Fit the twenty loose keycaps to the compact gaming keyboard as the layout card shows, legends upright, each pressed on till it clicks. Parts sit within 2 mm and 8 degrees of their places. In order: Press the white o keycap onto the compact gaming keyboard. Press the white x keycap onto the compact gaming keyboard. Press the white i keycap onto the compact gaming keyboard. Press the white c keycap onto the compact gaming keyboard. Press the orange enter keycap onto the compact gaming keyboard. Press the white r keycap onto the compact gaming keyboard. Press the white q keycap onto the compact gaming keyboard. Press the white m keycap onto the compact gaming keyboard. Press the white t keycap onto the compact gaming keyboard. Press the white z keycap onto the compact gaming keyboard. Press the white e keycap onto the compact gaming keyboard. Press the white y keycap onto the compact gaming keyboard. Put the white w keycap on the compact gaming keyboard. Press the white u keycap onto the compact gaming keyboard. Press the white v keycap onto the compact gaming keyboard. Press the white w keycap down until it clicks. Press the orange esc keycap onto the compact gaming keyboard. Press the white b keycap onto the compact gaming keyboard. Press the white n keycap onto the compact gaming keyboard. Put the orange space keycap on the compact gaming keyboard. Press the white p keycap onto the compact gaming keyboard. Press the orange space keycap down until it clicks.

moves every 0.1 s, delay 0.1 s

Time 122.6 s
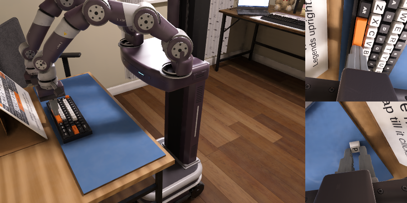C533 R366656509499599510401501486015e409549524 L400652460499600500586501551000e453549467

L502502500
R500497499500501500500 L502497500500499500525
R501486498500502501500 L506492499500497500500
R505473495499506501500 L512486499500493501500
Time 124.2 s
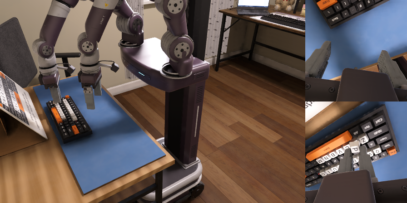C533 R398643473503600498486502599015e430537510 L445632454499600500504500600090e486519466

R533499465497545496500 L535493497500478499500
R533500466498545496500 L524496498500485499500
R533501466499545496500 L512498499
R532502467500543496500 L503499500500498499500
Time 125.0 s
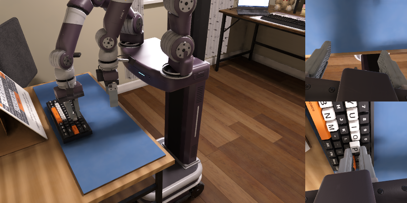C533 R422645447505600492584501554015e442541497 L460629452500600500470500595090e497514466

hold
L501500501
hold
hold
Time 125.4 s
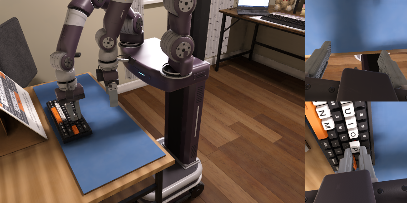C533 R423646447505600491586500552015e442542497 L460629452500600500470500595090e497514466

hold
R500499502 L500499502
hold
hold
hold
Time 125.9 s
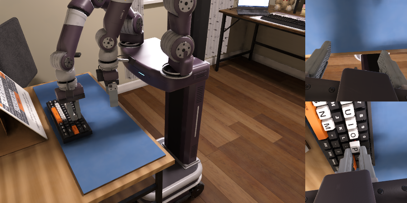C533 R423646447505600491586500552015e442542497 L460629452500600500470500595090e497514466

R500503501
R501507500
R501509500
R501509501
R500508502
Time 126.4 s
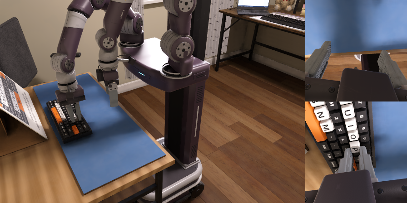C533 R423648447505600491586500552015e442544496 L460629452500600500470500595090e497514466

R500507501499500500500
R500506501
hold
R500502501
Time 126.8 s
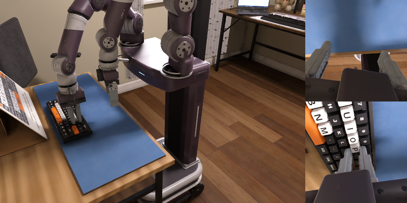C533 R423650447505599491586501552015e442545496 L460629453500600500470500595090e497514466

R500499501500500500510
hold
R500499500
hold
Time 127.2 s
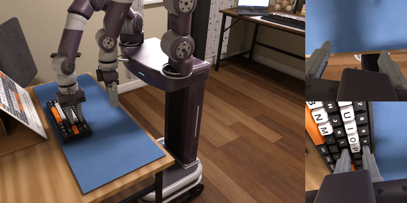C533 R423650447505599491586500552025e442545496 L460629452500600500470500595090e497514466

R501497501
R502491505
R502483510
R504474518
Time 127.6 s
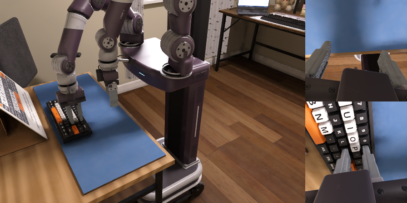C533 R423649447505599491586501552025e442543496 L460629452500600500470500595090e497514466

R505468526500500500540
R506464529500500500540
R506465528501500499540
R506474523501500499529
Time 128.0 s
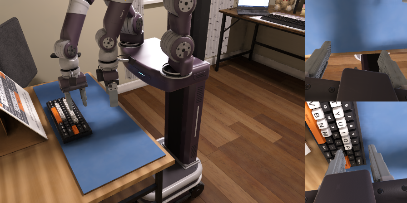C533 R425636457504599490586501552061e445531506 L460629452500600500470500595090e497514466

R504485518
R503494510
R502498504
hold
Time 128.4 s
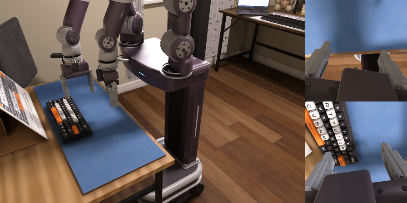C533 R426629464505599490586501552090e448524512 L460629453500600500470500595090e497514466

hold
hold
hold
hold
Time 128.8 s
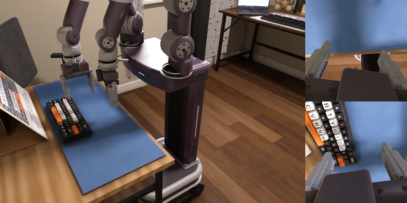C533 R427629464505599491586500552090e448524512 L460629452500600500470500595090e497514466

R500499501
hold
hold
hold
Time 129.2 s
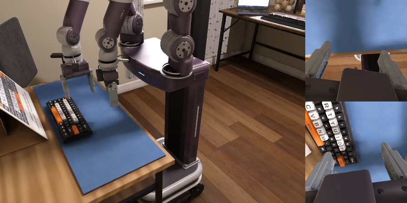C533 R427629464505599491586500552090e447524512 L460629452500600500470500595090e497514466

done
